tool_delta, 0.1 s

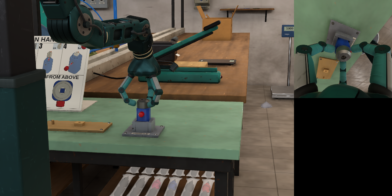R -15 312 1405, -4 100 -9, -36 -9 -93, 45, tips 0 -31 136, 27 15 137, -27 15 136. Base. Camera 393, 0 20 98, 100 2 0

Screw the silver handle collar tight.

R501511470500500500510t500496504i505503506m495503506 B500500500
